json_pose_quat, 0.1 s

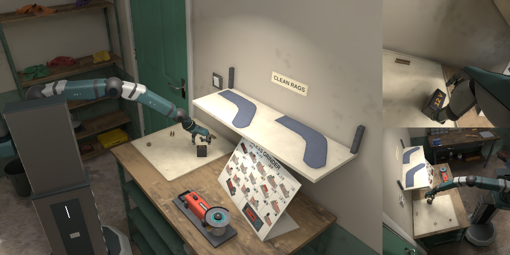R -66 -755 95, 13 -5 -99, -37 -93 0, 46, tips 15 5 124, 15 88 125, 6 44 74. Base. Camera -1446 -216 1139, 80 -28 -54, -34 -94 -2
{"arm": {"position": [-0.066, -0.755, 0.095], "rotation": [0.013, 0.980, -0.188, 0.069], "gripper": 0.046, "thumb": [0.015, 0.005, 0.124], "index": [0.015, 0.088, 0.125], "middle": [0.006, 0.044, 0.074]}, "base": [0.000, 0.000, 0.000]}

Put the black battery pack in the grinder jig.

{"arm": {"position": [-0.066, -0.755, 0.089], "rotation": [0.014, 0.980, -0.187, 0.070], "index": [0.015, 0.089, 0.126]}}
